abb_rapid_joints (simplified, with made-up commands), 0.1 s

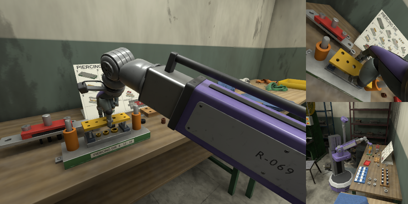R joints -68 110 62 -17 -74 25, 321 568 103, 4 4 -100, 74 67 6, 51, tips 15 14 123, 24 80 123, 6 81 123, -8 28 64, -17 31 56. Torso joints 471. Base. Camera -104 337 323, 93 14 -33, 15 -99 0
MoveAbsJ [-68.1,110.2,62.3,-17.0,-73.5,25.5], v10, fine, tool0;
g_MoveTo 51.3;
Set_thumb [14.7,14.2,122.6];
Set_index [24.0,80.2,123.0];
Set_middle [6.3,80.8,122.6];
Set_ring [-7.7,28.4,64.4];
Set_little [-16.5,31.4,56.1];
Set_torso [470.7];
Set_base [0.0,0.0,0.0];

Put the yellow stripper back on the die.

MoveAbsJ [-68.1,110.0,61.2,-17.1,-73.3,25.5], v50, fine, tool0;
g_MoveTo 36.8;
Set_thumb [20.6,63.1,99.6];
Set_index [20.9,50.8,117.1];
Set_middle [5.4,54.4,114.4];
Set_ring [-7.9,28.5,63.9];
Set_little [-15.9,31.5,56.6];
Set_base [0.2,-0.1,0.0];
